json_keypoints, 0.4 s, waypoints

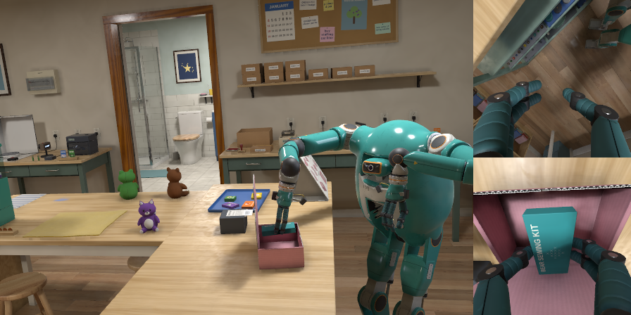R 613 -78 112, 19 -15 -97, 61 79 0, 53, tips 0 -36 145, 12 35 147, -12 35 147. L 369 256 137, 14 1 -99, -99 0 -14, 32, tips 0 25 146, 12 -24 147, -12 -25 147. Base. Camera 1637 1180 732, -55 -81 -21, -81 58 -8
{"right": {"points": [589.9, -61.0, 228.8, 590.6, -107.4, 112.2, 635.0, -49.4, 112.3], "thumb": [0.0, -35.5, 145.5], "index": [11.5, 34.6, 146.6], "middle": [-11.5, 34.7, 146.6]}, "left": {"points": [352.7, 255.1, 255.6, 342.9, 255.7, 133.1, 394.9, 255.8, 140.2], "thumb": [0.0, 25.2, 145.5], "index": [11.5, -24.2, 146.7], "middle": [-11.5, -24.6, 146.7]}, "base": [0.0, 0.0, 0.000]}

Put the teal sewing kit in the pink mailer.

{"right": {"points": [590.0, -61.0, 154.8, 594.9, -101.8, 38.3, 630.7, -55.1, 38.2], "thumb": [0.0, -24.5, 143.5], "index": [11.5, 25.6, 145.5], "middle": [-11.5, 25.4, 145.3]}, "left": {"points": [353.0, 254.6, 255.7, 343.2, 255.3, 133.2, 395.1, 255.3, 140.3], "thumb": [0.0, 25.0, 145.4], "index": [11.5, -25.1, 146.7], "middle": [-11.5, -24.3, 146.7]}, "base": [0.1, -0.2, 0.001]}
